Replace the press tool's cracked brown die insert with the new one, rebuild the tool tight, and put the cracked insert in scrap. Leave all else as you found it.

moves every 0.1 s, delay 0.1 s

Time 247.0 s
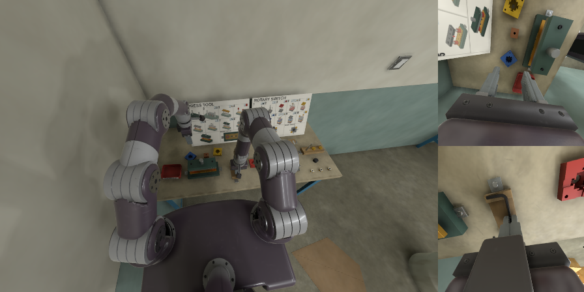C556 R525721346500600500600500508005e526594334 L456671375501600500512500401048e450572318

hold
hold
R500500499500500500525
hold
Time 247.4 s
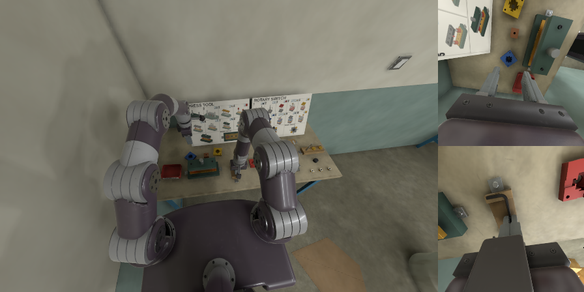C555 R525721346500600501600500508013e527594335 L456671375501600500512500401048e450573319

hold
hold
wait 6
R500487497495500499500
R500473496490500498540
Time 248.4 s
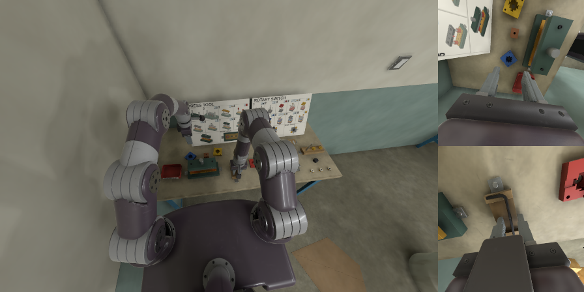C555 R525721345500600500600500508030e526593334 L456671375501600500512500401048e450572319

R503460497487500498540
R508453500485500498540
R516452507488500498524
R524456513492500498500 L501501499
